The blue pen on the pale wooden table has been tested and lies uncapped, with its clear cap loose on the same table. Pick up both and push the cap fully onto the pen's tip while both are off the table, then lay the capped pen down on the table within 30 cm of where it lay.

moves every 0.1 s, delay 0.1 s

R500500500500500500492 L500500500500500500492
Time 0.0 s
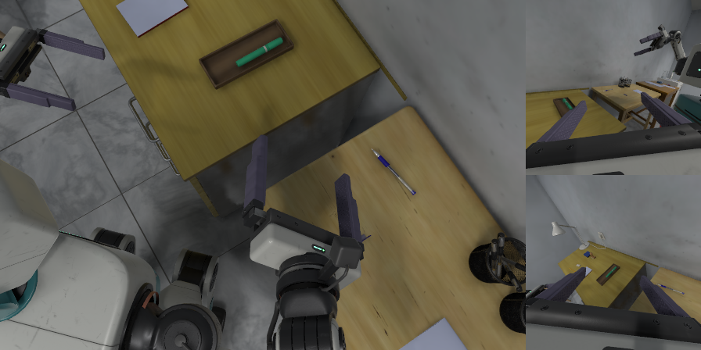C576 R514659293503550587586543472128e524667173 L417707346597507476479467408128e327734299

R507503504
R517508509500500500481 L500500500500500500484
R526515515
R533520520500501500491 L500500500500500500482
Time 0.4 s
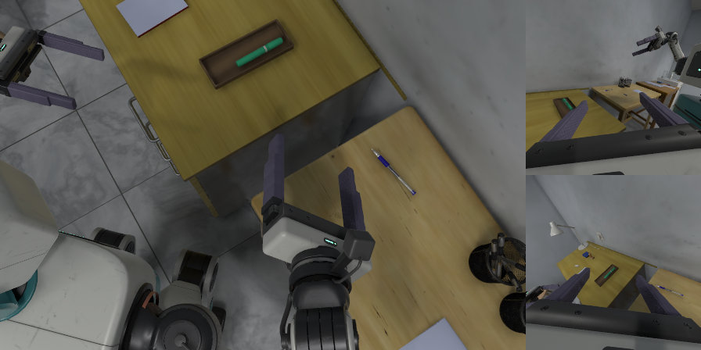C576 R523664298503550587586544472101e525668174 L417707346597507476479467408104e327734299

R536521522498506500500
R536518521496513500492 L500500500500500500491
R532517521495517500500
R528520521494518501492e519478527 L500500500500500500492
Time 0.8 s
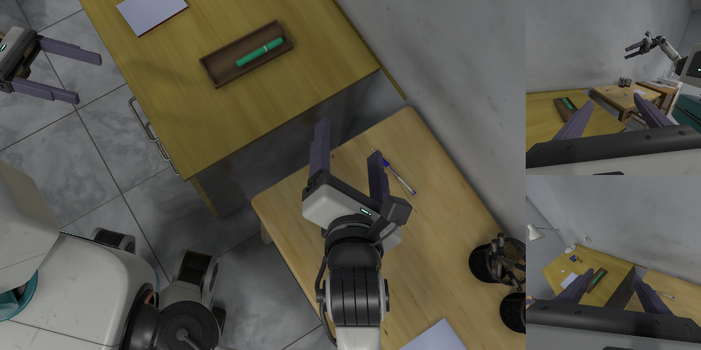C576 R538672307518556581578542454084e530660180 L417707346597507476479467408087e327734299

R523524520494518501500
R520527519494518500492 L500500500500500500492
R515529517494517500500
R512531515495517500492 L500500500500500500492
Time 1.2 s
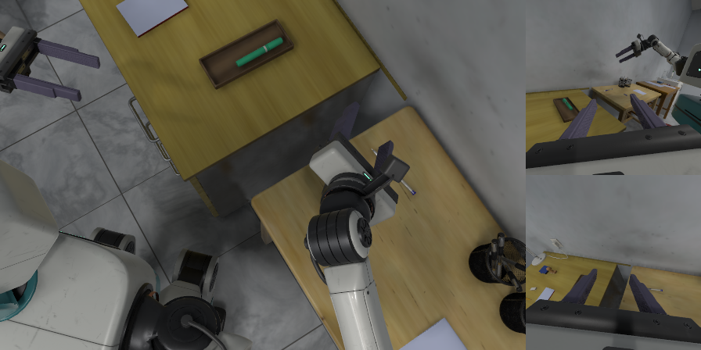C576 R545683315535563570565537434076e541656197 L417707346597507476479467408079e327734299

R509533511495517500500
R507534506495517500491 L500500500500500500492
R505535500495518501500
R503535494494518501492 L500500500500500500491
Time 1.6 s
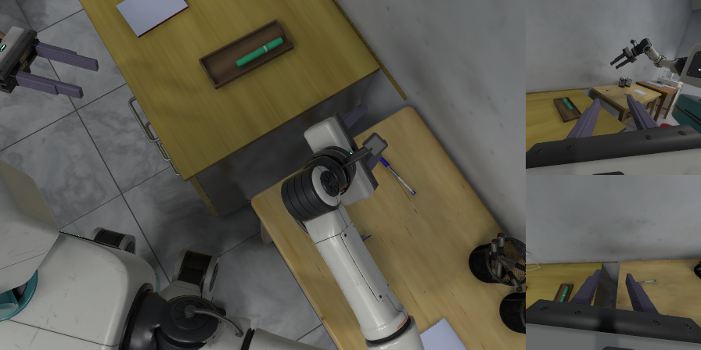C576 R548699318551568553544532416059e550673219 L417707346597507476479467408063e327734299

R504533492494517500500e501540540
R506531493494517500492e498531534 L500500500500500500492
R509529497494517500500e496524533
R513527503494517500500e495518533 L500500500500500500496
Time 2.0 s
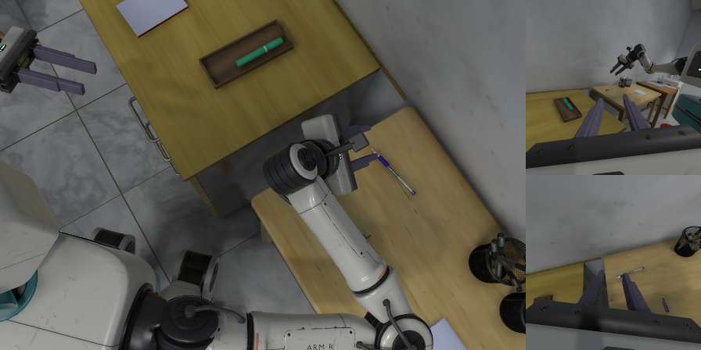C576 R551713315561572532520524405043e550688235 L417707346597507476480467408046e327734299

R515525506494517501500e496506530
R515525507494517501500e497495528
R515525506494517501500e497492526
R515526505494516501500e496493525
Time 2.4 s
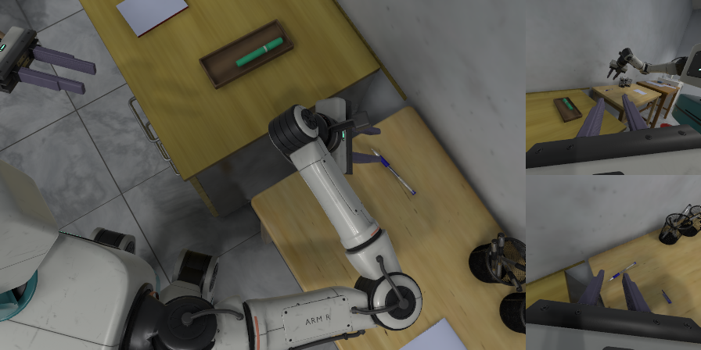C576 R558724318566575507494515401043e548688248 L417707346597507476480467408042e327734299

R514527504494516500500e495495524
R513526504495517500500e492500526
R513526503495517501500e491503524
R512528502494516501500e490501524
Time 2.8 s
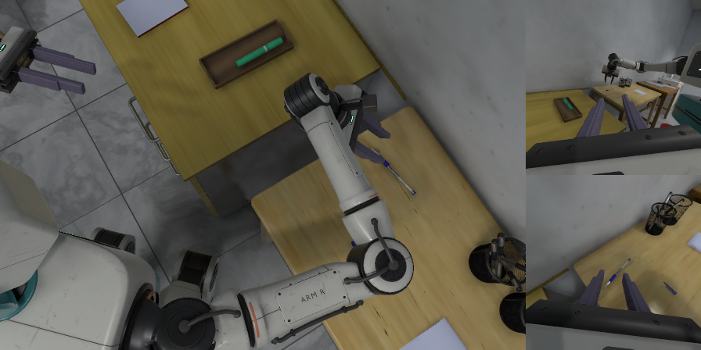C576 R564736320564575483468506406043e545687260 L417707346597507476480467408042e327734299

R510525500495514501500e490500523
R508520498497512501500e492499518
R505513498498507500500e495499511 L500500500
hold
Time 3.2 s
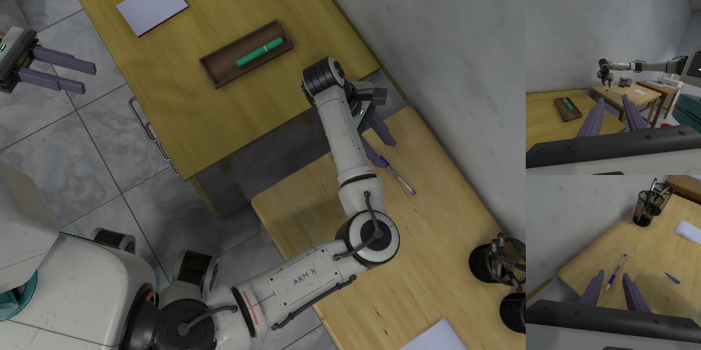C576 R568745320559574467451500413043e541687268 L417707346597507476480467408042e327734299

R500500500500500500500
hold
hold
R500502500500500500496
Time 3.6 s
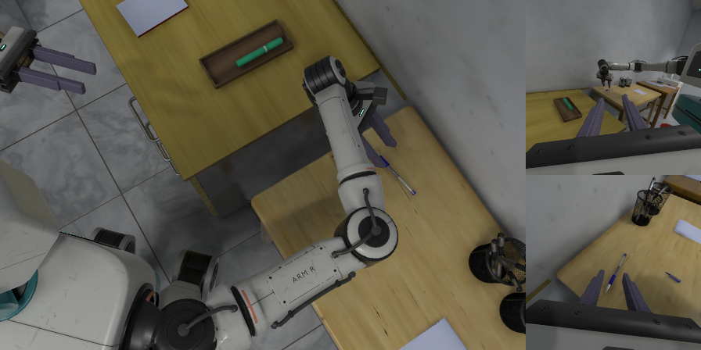C576 R568745320559574467451500413043e541687268 L417707346597507476480467408042e327734299

R502508499e501497498
R504514498501500500494e502496497
R506515497
R505515497
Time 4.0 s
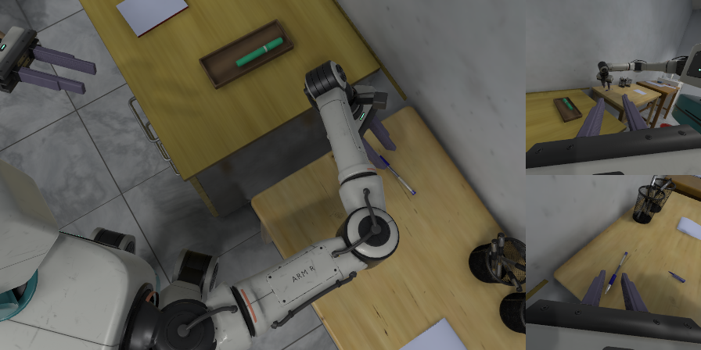C576 R569750319559574467451501413037e541687268 L417707346597507476480467408042e327734299

R504513498
R503510498
hold
hold
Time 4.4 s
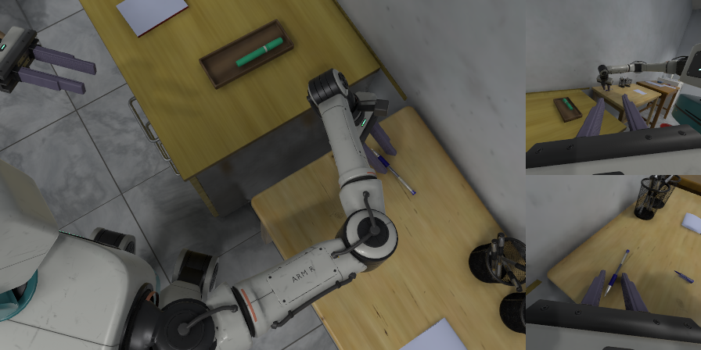C576 R570754318559574467451500413037e541688267 L417707346597507476480467408042e327734299

R500500500500499501463
hold
R500500500500500500500
hold
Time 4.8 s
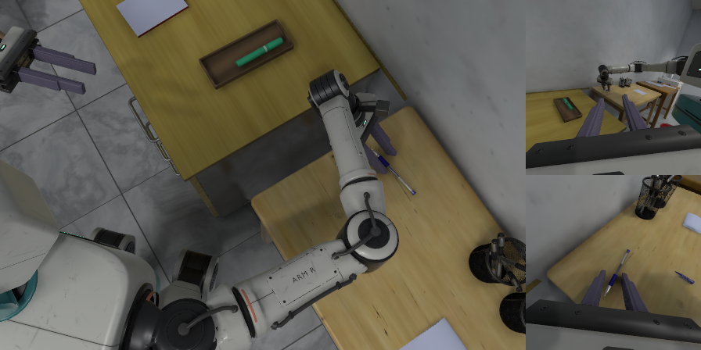C576 R570754318558575468451500413020e541688267 L417707346597507476480467408042e327734299

hold
hold
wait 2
R497491498500498500500 L507501496503502500500
R494483496501495501500 L516501492507503500500
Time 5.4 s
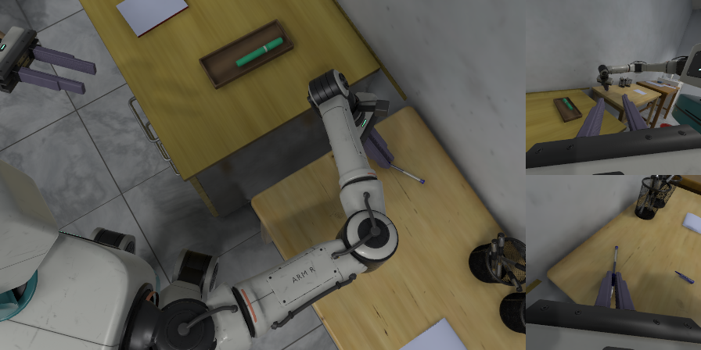C576 R570753318559574468452500412009e542687266 L418707346596508475478468408042e328734300

R492483496503490503500 L523502489511504500500
R490486495504485504500 L527503487514505500500
R488488495504483504500 L529503485515505500500
R487489494503482504500 L530503484515505501500
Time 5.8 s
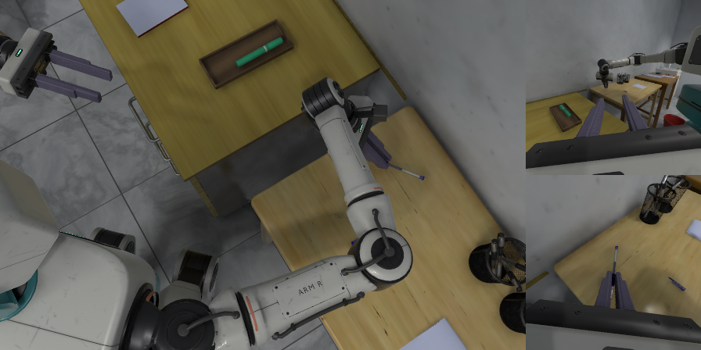C576 R566746316560578483469503405009e547683254 L428708341595512471473484405042e334734302

R487490494503482505500 L530504485515505501500
R487490494504483505500 L529503486515505500500
R486491494504483504500 L529503486515506500500
R485491494504482504500 L530503486515506501500e521499508
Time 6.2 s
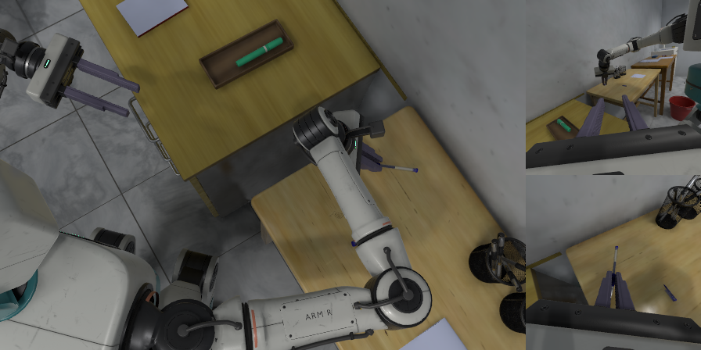C576 R559741313556582507499509400009e551679239 L443709333592521466463509407042e341734306

R485492494504482505500 L530504485514505501500
R485491493504482505500 L529504485515505500500
R484492493504482504500 L529503486515505500500
R484492493504483504500 L530503486515505501500
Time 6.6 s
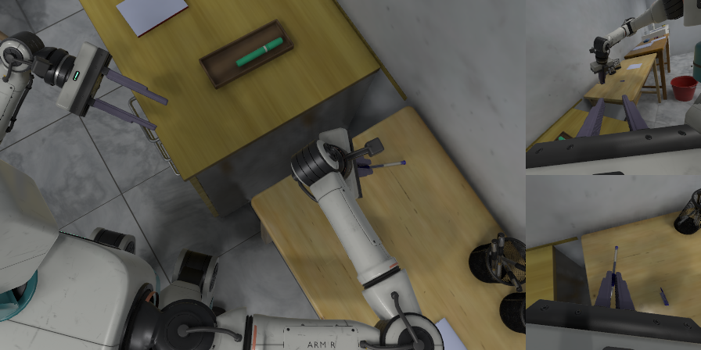C576 R553738310547585524523515404009e551675223 L455711328589529464457527414042e350733310

R484492492504483505500 L530503486515505501500
R484492493504482505500 L529504487515505500500
R485492494504482504500 L529504487515505500500
R486492495504482504500 L529504487514505500500e524494505
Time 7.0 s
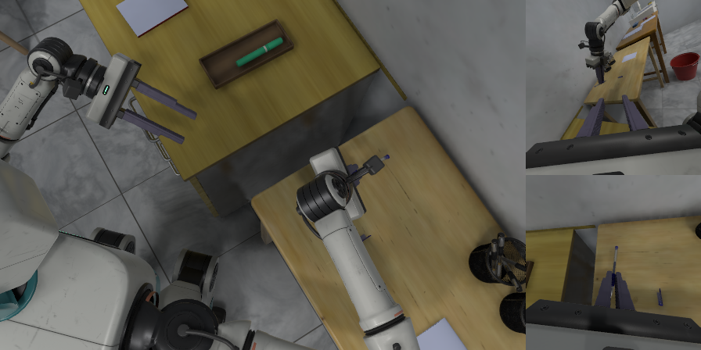C576 R546734307533585541547523415009e547670207 L468713322586538465450546427042e359730314

R487492495504482505500 L530503487514505500500e525493505
R487492494504482505500e485497469 L530503486515505501500e524491505
R485493492504482504500 L529503487515505501500
R483492490504482504500 L529504487515505500500
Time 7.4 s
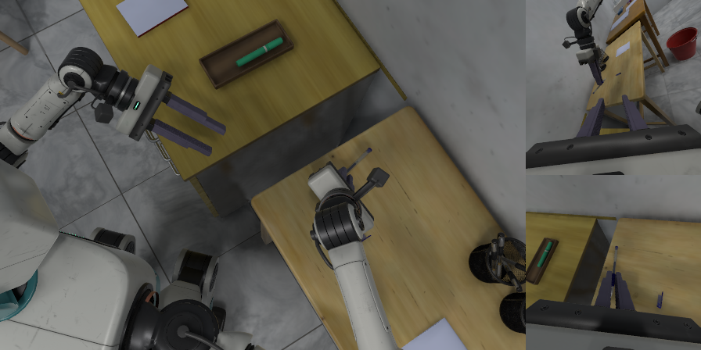C576 R540731304515584553566531432009e541668193 L482714315582546467444560443042e370726316

R481492489504482504500 L529504487515505500500
R479492489505482504500 L530503487515505500500
R476492488505482504500 L530503487515505500500
R475492487504482505500 L529504488515505500500
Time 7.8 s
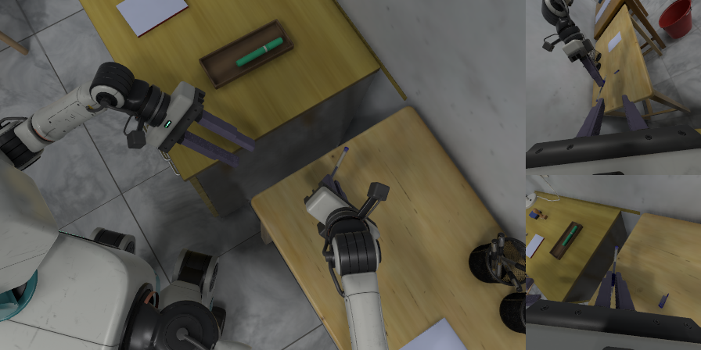C576 R530726299492579560581541458009e534667183 L497716309579555473439572466042e381720318

R476492488504481505500e491510488 L529504488515505500500e526487498
R479492490504481504500e494512493 L528504488514505500500e526487496
R483493492503484503500e497509497 L524503490512504500500e521488497
R487494494502488503500 L518503494509503500500e516491497
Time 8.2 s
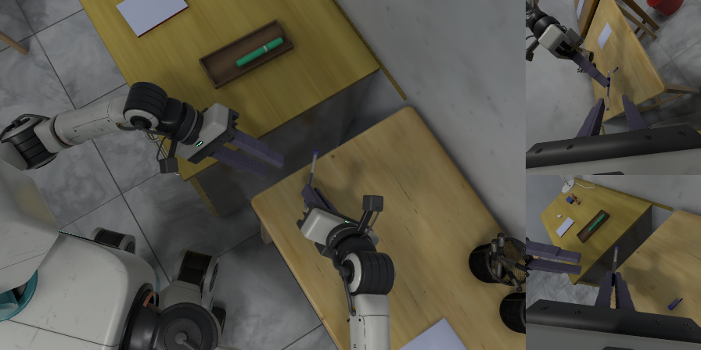C576 R520723294471575560586548483009e530671179 L509718304577560479437577487042e391714317

R493496497501493502500 L509502497505502500500
R498499499 L503500499
L500500500
hold
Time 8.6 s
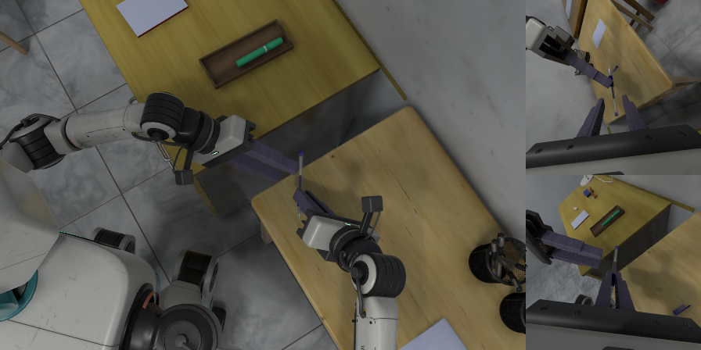C576 R519722293466574559586549489009e531672179 L512718303577561481437577492042e394713316

hold
hold
L507506499500500500496e502495502
L513511497500500501500e504489505
L510508497e500482512
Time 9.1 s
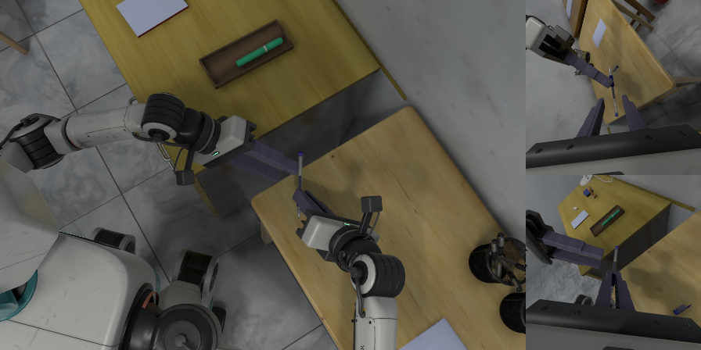C576 R519722293466574559586549488009e531672179 L514720303577561480437577492042e395710317

Le494476518
L499500501e491473519
Le491471518
Le494471515
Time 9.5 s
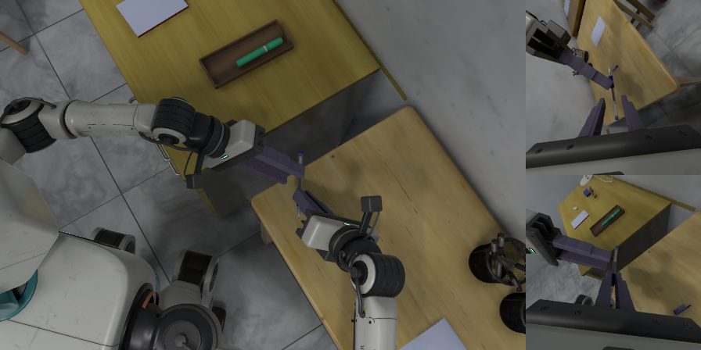C576 R518722293466574559586549488009e531672179 L515721302576562481436577492038e392699325

Le495469513
L502502500500501500495e498471509
L509508499
L514512497500500500492
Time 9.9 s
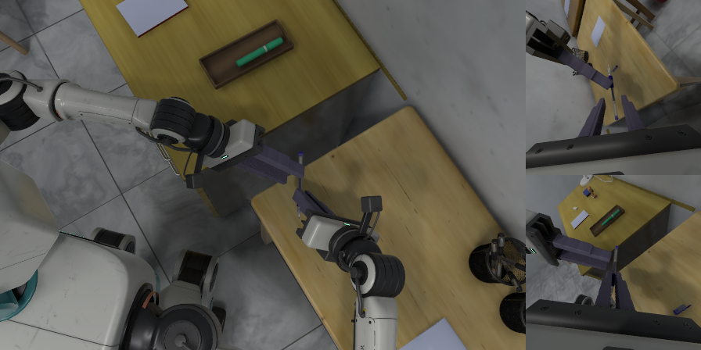C576 R519722293466574559586549488009e531672179 L516722302576561480436577492038e392689328

L513512497
L509507498
L504504499
hold
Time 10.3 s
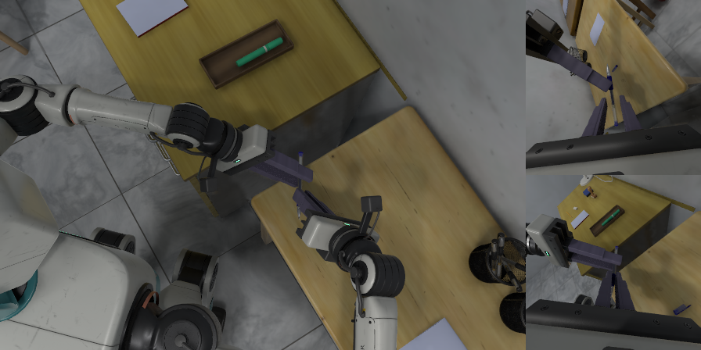C576 R519722293466574558586549488009e531672179 L521727301576562480436577492030e395690326

hold
L500500500500500500470
hold
hold
hold
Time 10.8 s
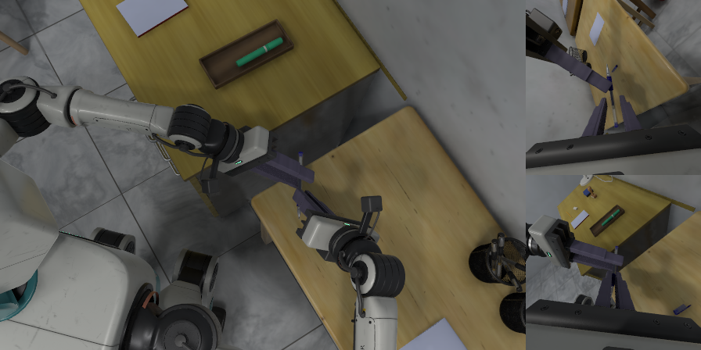C576 R519722293466574558586549488009e531672179 L521727301576562480436577492013e395690325

hold
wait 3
R500500500501500500525
hold
hold
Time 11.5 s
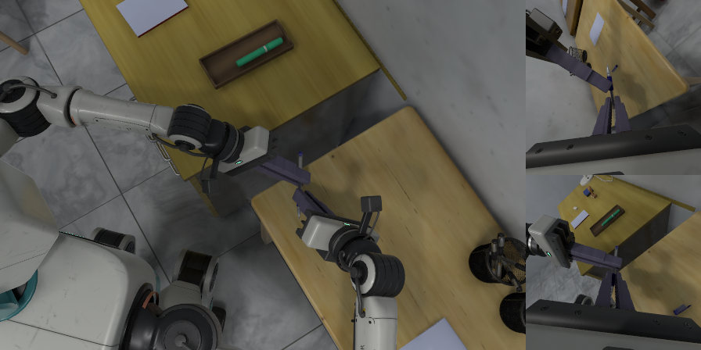C576 R518722293466573559586549489011e530672179 L521727301576562481436577492008e396690325

hold
R500500500
hold
R503498498499501499500
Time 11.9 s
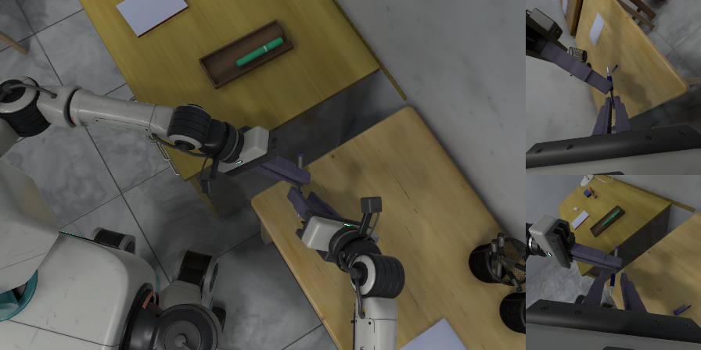C576 R519722293466573559586549489034e530672179 L521727301576562480436577492008e395690325

R511494492499502497500
R520494486500504495503
R528502482500507491500
R532511479499510487504e477496481
